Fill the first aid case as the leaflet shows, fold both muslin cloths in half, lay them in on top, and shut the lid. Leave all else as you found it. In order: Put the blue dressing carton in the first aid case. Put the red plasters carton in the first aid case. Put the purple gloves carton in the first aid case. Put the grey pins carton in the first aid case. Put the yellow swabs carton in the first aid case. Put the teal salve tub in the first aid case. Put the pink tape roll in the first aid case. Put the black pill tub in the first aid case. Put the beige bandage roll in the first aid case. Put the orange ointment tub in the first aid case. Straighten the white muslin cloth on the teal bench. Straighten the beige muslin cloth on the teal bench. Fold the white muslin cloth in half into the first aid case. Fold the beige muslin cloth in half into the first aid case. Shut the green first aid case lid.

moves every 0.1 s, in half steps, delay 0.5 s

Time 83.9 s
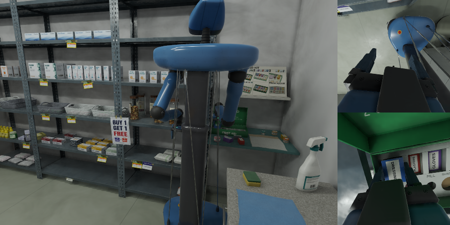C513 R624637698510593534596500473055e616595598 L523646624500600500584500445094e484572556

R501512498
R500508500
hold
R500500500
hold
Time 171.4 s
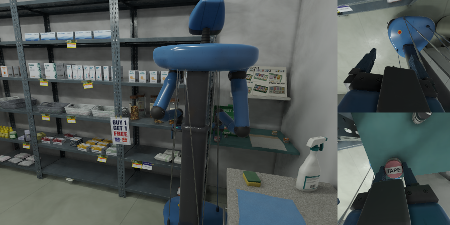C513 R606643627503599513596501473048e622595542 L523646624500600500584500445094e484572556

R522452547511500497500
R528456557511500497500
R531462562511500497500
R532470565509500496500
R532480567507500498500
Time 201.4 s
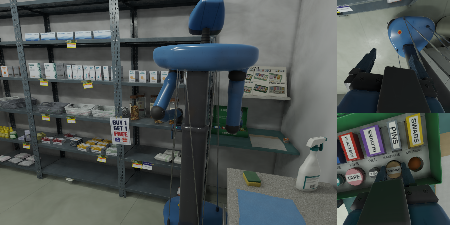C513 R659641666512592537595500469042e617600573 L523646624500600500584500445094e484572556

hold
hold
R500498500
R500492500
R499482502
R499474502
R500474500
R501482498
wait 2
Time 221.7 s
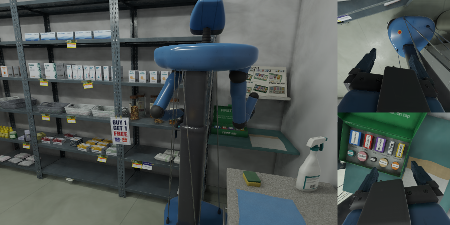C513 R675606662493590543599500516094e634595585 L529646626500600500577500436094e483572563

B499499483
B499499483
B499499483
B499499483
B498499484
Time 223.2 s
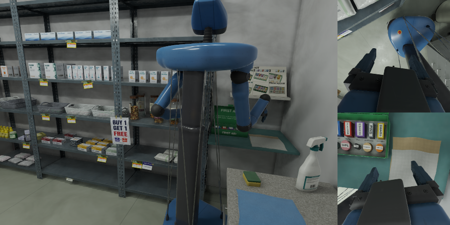C513 R690606636501590544600500497094e636595568 L540646628500600500564500423094e483572575

B500500497
B500500498
hold
hold
hold
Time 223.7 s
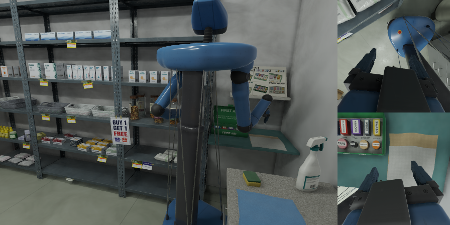C513 R692606631503590544600500494094e635595565 L542646628500600500562500421094e483572577

hold
hold
hold
hold
hold
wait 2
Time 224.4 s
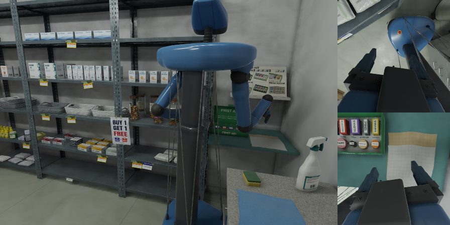C513 R692606631503590544600500493094e636595565 L542646629500600500561500421094e483572577

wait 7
R501500496 L509496506500502500500
R503500490500502500500 L520492512502504499500
R507500483500504500500 L533486517504504499500
R508500477500506500500 L542482522504506499496
R511502474502506501500 L554476521505508497500
R512502472502506501500 L564472515505508495493
R512500470501506498500 L575468508503510495500
R510500470501506498500 L581464501504510493500
R510502470502506501500 L581462493504508493500
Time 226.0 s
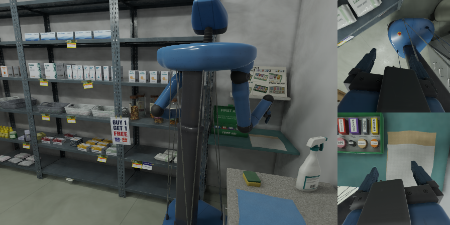C513 R693606628504590544600500492094e635595564 L546645631501600502559501419094e482575584

R512502470502506501500 L578462486504508493495
R513500468500508500500 L578462480505508491500
R511500468500508500500 L578464473503506490500
R510502470502506501500 L575466468501504490500
R512502470502506501500 L573466466501504490495
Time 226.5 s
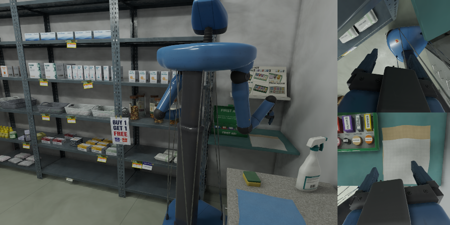C513 R696607621507589544599499486094e634596560 L565637634506600506552502415087e487586604

R512500470500506500500 L573468466499504489500
R510500470500506500500 L571470467499502487495
R510500472501506498500 L572472470499502487500
R508500477501506498500 L575474475499500487492
R507500483500504500500 L577478482499498487500
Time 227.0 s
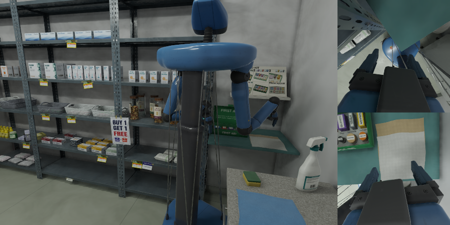C513 R699607612509589545598500480094e632597557 L586627628514599509547501412082e502595619

R505500489 L578480486501498488492
R502500494500502500500 L583482493501496488500
L586484503502494486492
R501500498 L588486511502494486500
R500500500 L590486518504494486492
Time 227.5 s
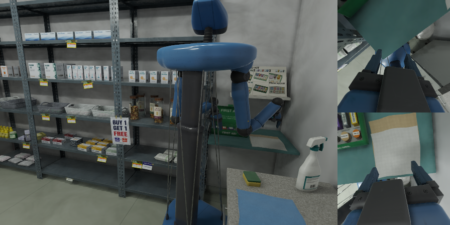C513 R702607605512588545597500475094e631598554 L604619620524597509545497411065e522599622

L593488525504492486500
L595490532504492486492
L595490540506492487500
L595492546506492487492
L594494550506490487500
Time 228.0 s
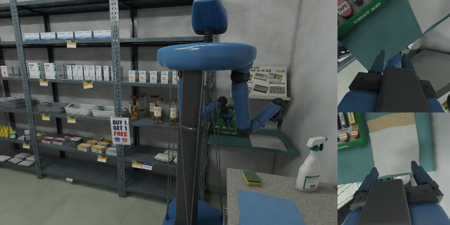C513 R703607603513588545596500473094e631598554 L630614619536593511549492413048e540600620

L594494552505490489493
L593494554505490489500
L591494556505492489497
L588496551505492491500
L586496548505492491496
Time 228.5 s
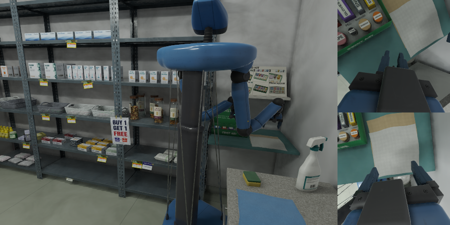C513 R703607603513588545596500473094e631598554 L654611627544588517553490416025e558596620

L586496544505492491500
L582498541505492491500
L579496536503494490500
L575496531500494492497
L567494527500494494500
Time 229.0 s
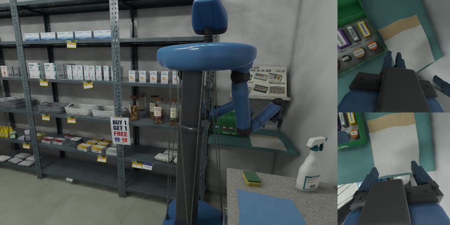C513 R703607603513588545596500473094e631598554 L682610642551582526560488421014e577588623

L558494524502496494495
L547494519502498494500
L538496514500498494500
L527496509499498496500
L517496507
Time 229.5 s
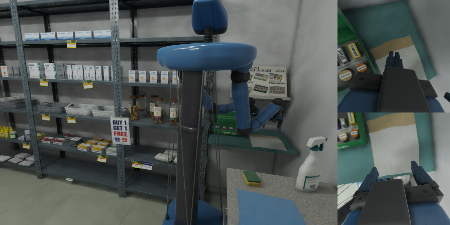C513 R703607603513588545596500473094e631598554 L705609653555577532565485425004e594576626

L509498505
L502498501
hold
hold
R500500500 L500502500
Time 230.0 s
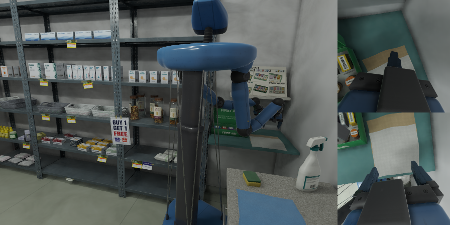C513 R703607603513588545596500473094e631598554 L717608658557575534566482427000e604565629

R500506500e500508500 L500508500e498510499
R500518500e500520500 L500518500e498522499
R500532500e500532500 L500532500e498536499
R500544500e498540499 L500542500e498542499
R500554500e494544498 L500552500e498544499
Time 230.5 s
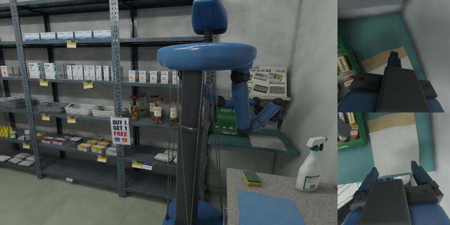C513 R703607603513588545596500473094e631598554 L718607658557575534566482427000e605563629

R500550500e496542499 L500550500e498544499
R498544499e498542499 L500546500e498544499
R498540499e500542500 L500542500e498544499
R500542500e500542500 L500542500e498544499
R500540500e502542501 L500540500e498544499
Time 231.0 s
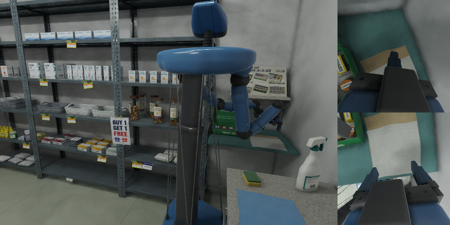C513 R703614603513588545596500473094e631604554 L718614658557575534566482427000e605570629

R500542500e500542500 L500542500e498544499
R500540500e502542501 L500540500e498544499
R500542500e500542500 L500542500e498544499
R500538500e502542501 L500538500e498544499
R498530499e506540502 L498530499e498544499
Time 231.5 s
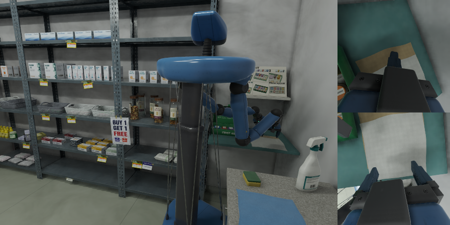C513 R703628603513588545596500473094e630616554 L718628658558575534566482427000e605582629

R500514500e506526502 L498516499e498528499
R500504500 L500504500
hold
hold
hold
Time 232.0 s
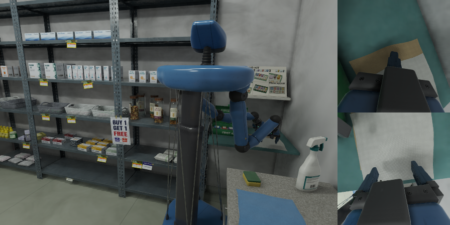C513 R703639603513588545596500473094e630628554 L718639658557575534566482427000e605594629

hold
R500506500 L499506498
R500512500 L497510497
R500514500 L497512497499500498500
R499514502 L497512497
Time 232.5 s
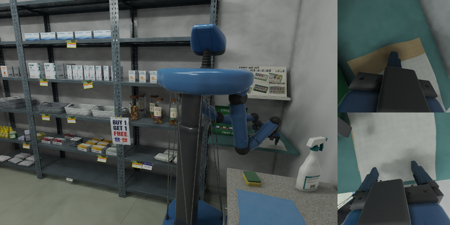C513 R703641603513588545596500473094e631631554 L718641658557575534566482427000e605597629

R499514502 L497512497
R500514500502500501500 L499510498
L499506498
R500502500
hold
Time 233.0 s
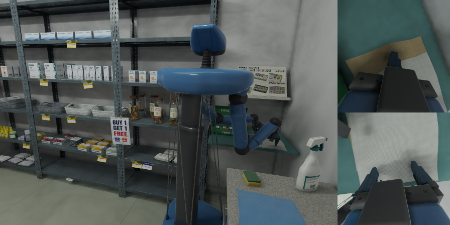C513 R703644603513588545596500473094e630632554 L718643657558574533566481427000e604598629

hold
hold
R500504500 L500504500
R499504502
L502506501
R499506502
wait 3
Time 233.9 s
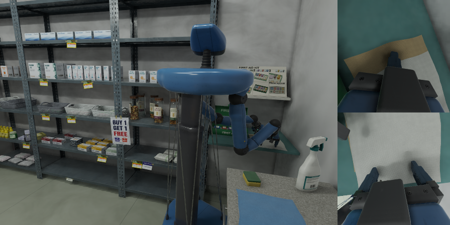C513 R703646603513588546596500473094e629632553 L717645657558574533566481427000e604599628

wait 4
L502506501
hold
hold
hold
R500506500 L501508502
L503508505
R499508496 L504506507
R498508493 L503506511
R497510489 L504504516
R496510484 L504504518
R495512482 L504502518
R495514482 L504502518
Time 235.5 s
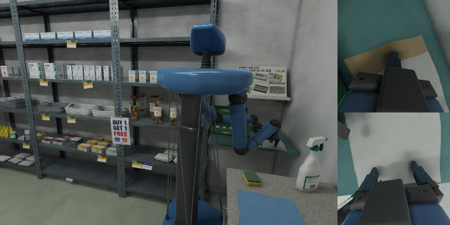C513 R703646603513588546596500473094e629632553 L718645657558574533566481427000e604598629

R495516482 L504500518
R495516482 L504500516
R495518480 L507498514
R494518478 L507498514
R494520476 L505498514
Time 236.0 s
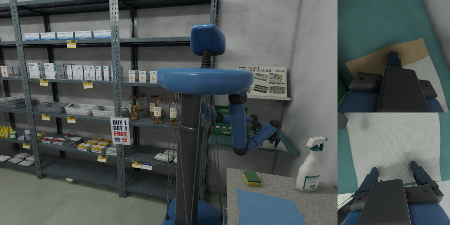C513 R702646601513587547596500473094e627632552 L718645661558574533566481427000e605597630

R494520476 L505498512
R494522476 L507498512
R494522476493498502500 L507498512
R492522475 L507500512
R494522476 L508502510
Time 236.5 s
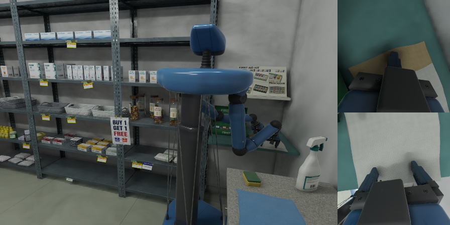C513 R701646599514587548596500473094e626633551 L719645665558574533566481427000e607594633

R494522478 L508502508
R495522480 L506504508
L507502504
R495522486
R495520486 L502502499
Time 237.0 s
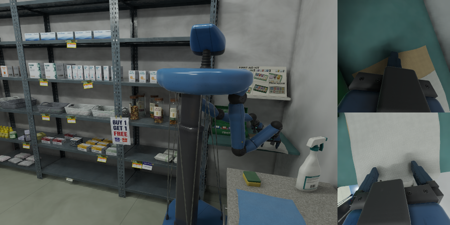C513 R701646596514587548596500473094e624633550 L720644669558574533566481427000e608591635

hold
hold
hold
hold
L501496496
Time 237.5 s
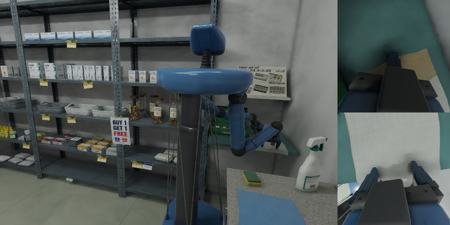C513 R700646594514587548596500473094e624633550 L721645671558574533566481427000e610588636

R498520491 L502492494
L501488490502500501500
R498520493 L500486485503500503500
R499518496 L499488481505502505500
L498490477507504506500
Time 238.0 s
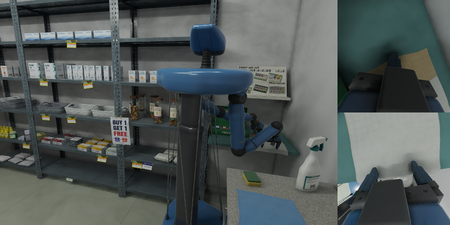C513 R700646593514587548596500473094e624633550 L721645671558574533566481427000e610588636

R499518498 L496498470507504506500
L496500470507504506500
L496502470509506506500
L496502470509506506500
L496502470507504506500
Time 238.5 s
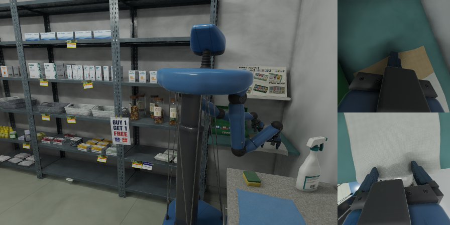C513 R700646593513587547596500473094e624633550 L721641668557575535565484426000e609590634

L498502470507504506500
L495504472507506506500
L496508476507504506500
L497512479505502503500
L500514484501502502500
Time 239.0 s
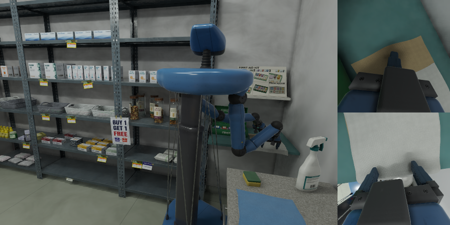C513 R700646593513587547596500473094e624633550 L719641660554575537562494422000e608593629

L500516492
L502512494
L501508496
hold
hold
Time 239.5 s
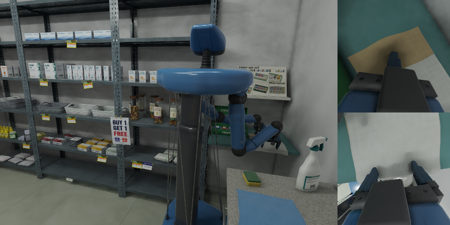C513 R700646593513587547596500473094e624633550 L717643653553575539560500420000e607595625

L502502501
hold
hold
hold
L504504499
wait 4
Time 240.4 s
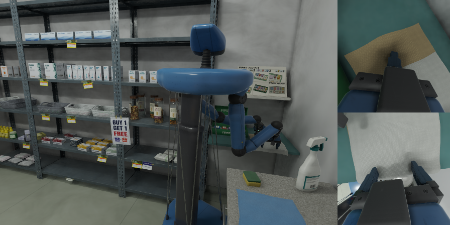C513 R700646593513588547596500473094e624633550 L717645652552576539560500420000e607595625

L504504501
hold
L504504501
L504506501
hold
L504506501
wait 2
